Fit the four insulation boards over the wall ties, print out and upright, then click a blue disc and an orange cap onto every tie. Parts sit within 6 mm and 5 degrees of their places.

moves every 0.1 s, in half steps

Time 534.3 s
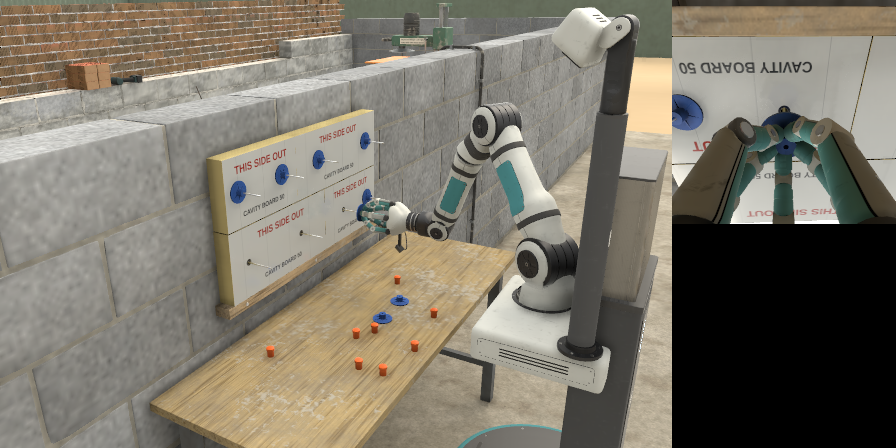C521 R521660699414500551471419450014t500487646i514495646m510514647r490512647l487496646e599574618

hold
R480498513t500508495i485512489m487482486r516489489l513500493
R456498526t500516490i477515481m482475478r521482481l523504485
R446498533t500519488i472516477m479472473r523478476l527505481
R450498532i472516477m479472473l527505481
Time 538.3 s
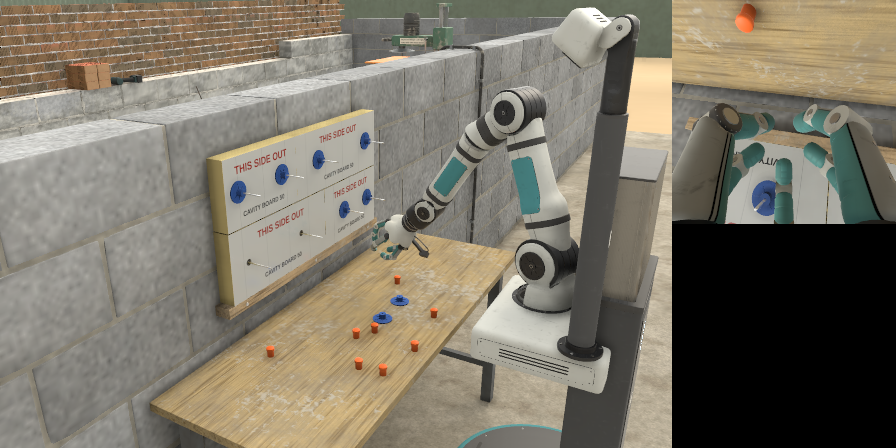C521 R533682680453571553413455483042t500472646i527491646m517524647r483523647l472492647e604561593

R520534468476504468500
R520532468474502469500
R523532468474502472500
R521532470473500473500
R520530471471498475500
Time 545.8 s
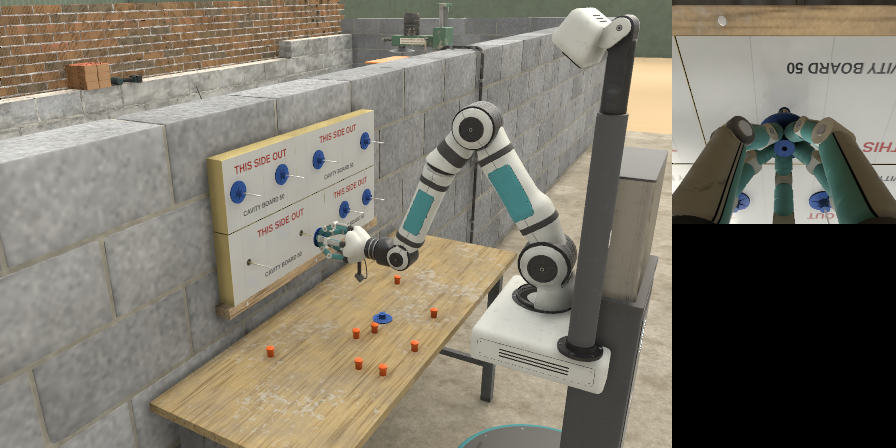C521 R487660649415500553469419450015t500485646i515495646m509513646r491512646l486495646e581570593

R440498538t500516490i479508486m487481485r515481484l518506489
R448498534t500519489i477510484m486479483r517478482l520506487
R461498525t500519488i476510482m485478481r517477480l522506486
R474498519t500520487i475511481m484477480r518476479l523507485
R478498515t500522485i473512478m483475477r519474476l526507482
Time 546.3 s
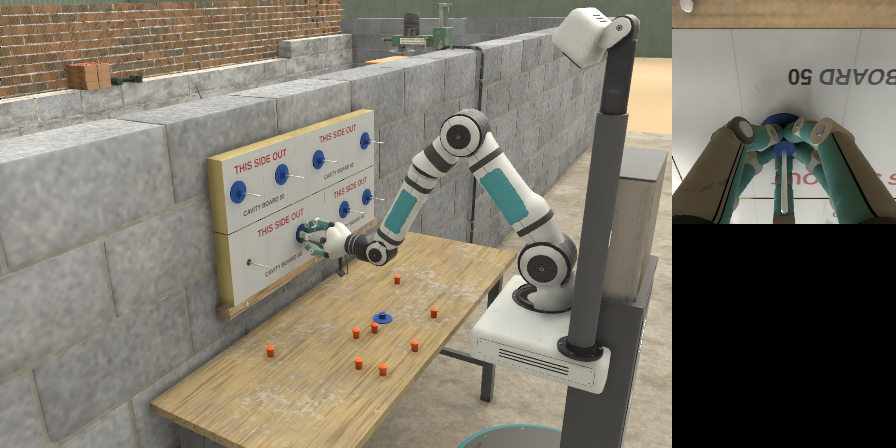C521 R475660656415500553469419450013t500486646i513495646m508512646r491512646l487496645e575574597

R471498519t500521486i472510478m482475478r519475477l528508478
R469498520
hold
hold
R478498515t500511494i485506491m490486491r510486491l515504491
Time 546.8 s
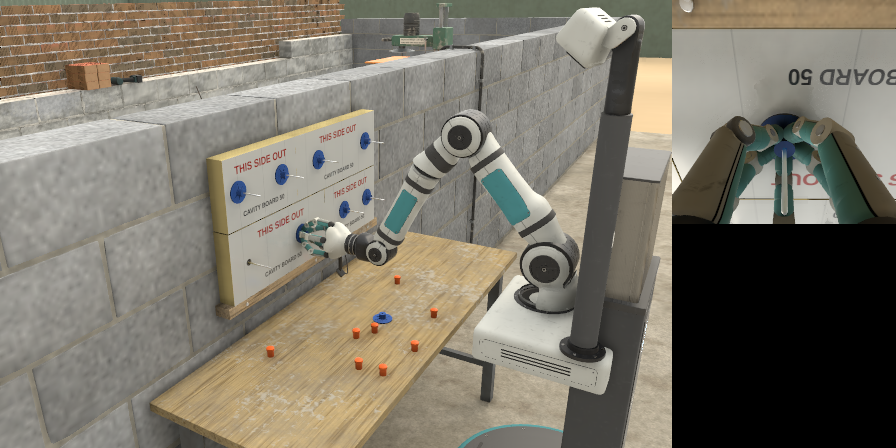C521 R475660656415500553469419450013t500486645i513495645m508512645r491512645l487496645e575575597

R487498509t500500501i499500500m500499500r500499500l501500500
R493498504t500499500i501500500m500501500r500501500l499500500
R501498499m501501500
R515498492t500499500i501500500r500501500
R532498482t500499499l500500499
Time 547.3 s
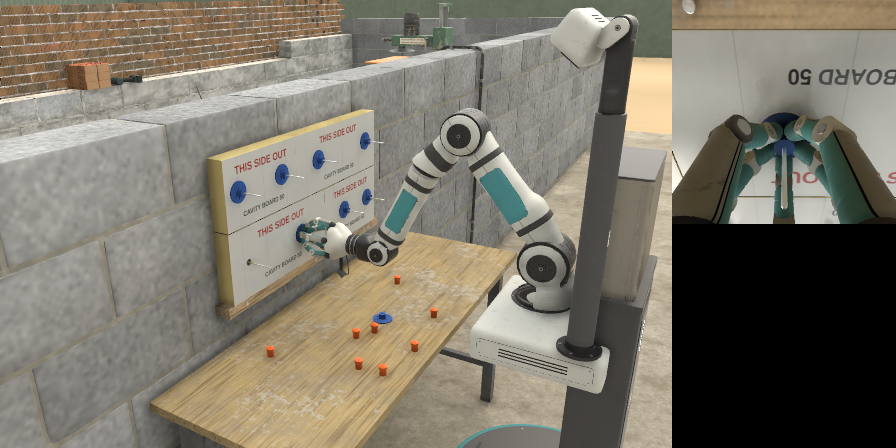C521 R476660656415500553469419450018t500484646i515494646m510514646r489515646l484496646e576574596

R560498464t500495499i505499499m503503499r498503499l496498499
R576496455499498499500t500491500i509498500m506507500r495507500l491496500
R568496462493498490500t500489501i511497500m507509500r494509500l489495501
R555500471488500481500i509498501m505507501r495507501
R543506479484500477500t500495501l495498501
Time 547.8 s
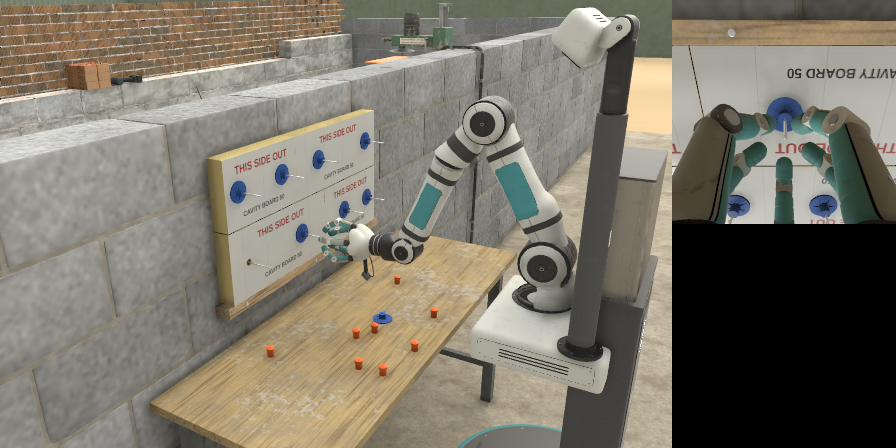C521 R492661646415511552461420455039t500473646i526492646m516522646r484522646l474491646e587566590

R535512485483500472500
R532520490481500471500
R530524491481500471500
R529532493482500468500
R529536496482500468500
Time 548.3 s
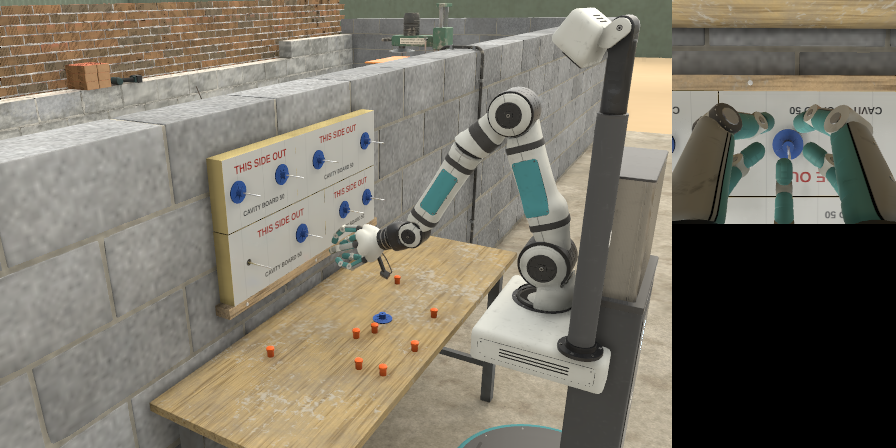C521 R500669643423542548440427468041t500471647i527491646m516523646r483523646l473491646e599560583

R528540498480500467500
R528544498480502467500
R530544497480502467500
R531542496480502467500
R534540496480500467500
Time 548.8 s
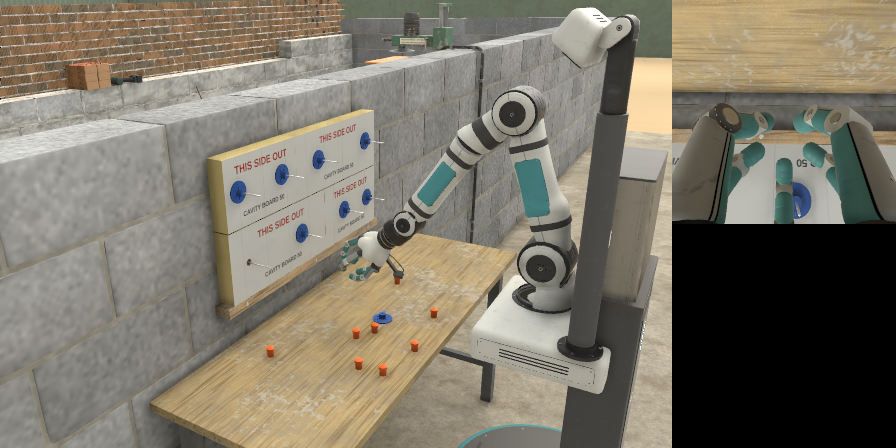C521 R508681642441571538420444480041t500471647i527491646m516523646r483523646l473491646e602559583

R534536493479500468500
R539534492479502468500
R537532490479500468500
R537532490479500468500
R534528490479500468500
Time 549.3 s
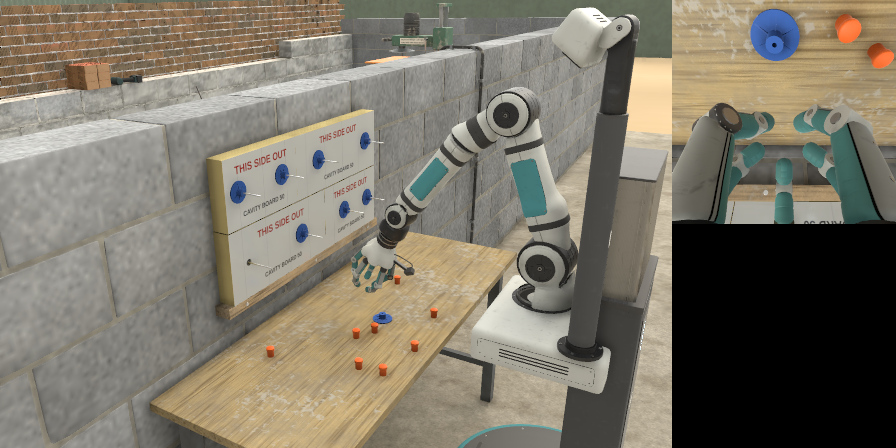C521 R519691639465591522406467489041t500471647i527491646m516523646r483523646l473491646e599560585

R534528490479500468500
R532528490479500468500
R532528490479500468500
R532526490480500469500
R529526493484500474500
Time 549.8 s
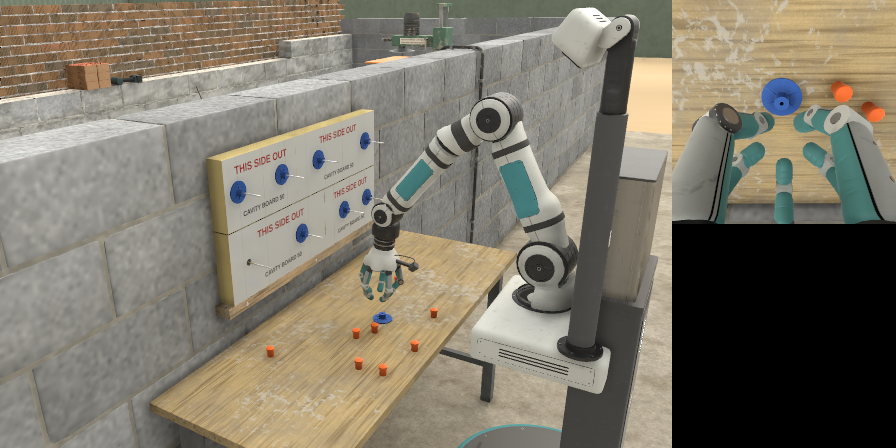C521 R527699636493600504400494493041t500471647i527491646m516523646r483523646l473491646e592564591

R523524495488500481500
R511516498493500490500
hold
hold
R503498500
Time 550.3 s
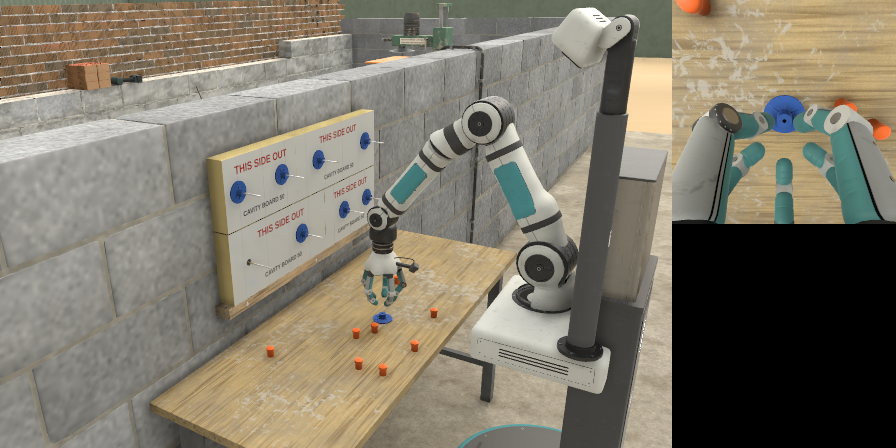C521 R530702635500600500400500493041t500471647i527491646m516523646r483523646l473491646e588566594

R503502500t500502500i499500500m500499500r501499500l501500500
R503520500t500505500i496501500m498497500r502496500l504501500
R501538499
R501544499t500505500i496501500m497497500r503496500l504502500
R500538500t500506500i495501500m497496500r504496500l505502500
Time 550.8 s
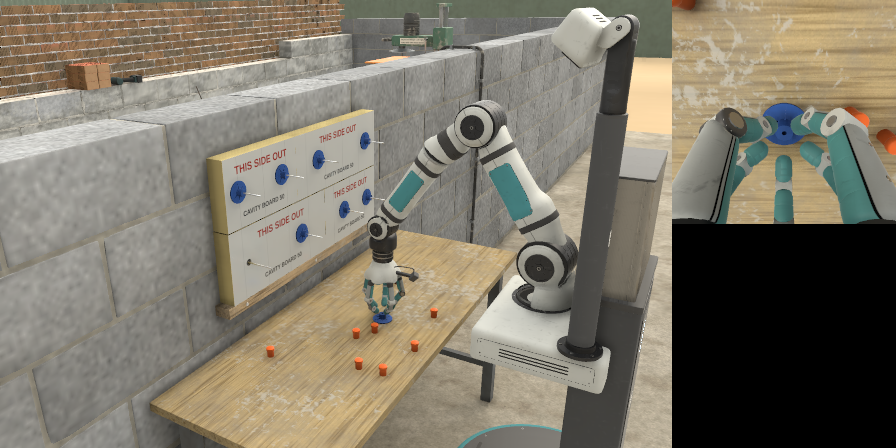C521 R530710635500600500400500493032t500477647i523492646m514520646r486519647l477492646e584569597

R503536500t500508500i493502500m495494500r505494500l507503500
R503532500t500510500i491503500m494492500r506492500l510503500
R503518500t500505500i491503500m494492500r503496500l505502500
Rt500505500i495502500m497496500r503495500l505502500
R501502499t500502499i499500499m499498499r501498499l501500499
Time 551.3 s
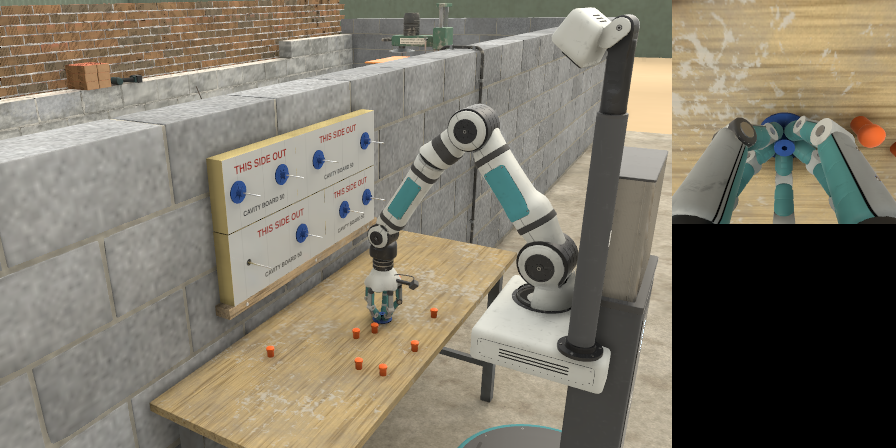C521 R530715635500600500400500493017t500485648i515495647m509514648r490514648l485495647e581572599

Rt500506497i495502497m497495496r505493496l507502497
Rt500510494i490504493m493490492r508489492l511504493
R501498499t500511493i487505492m491487491r509487491l513504492
R499482499t500511494l512504493
R493466495501500504500t500509496i490504495m493490494r507490494l509503495
R478466491506498516500t500507497i492503496m494491495r506491495l507502496
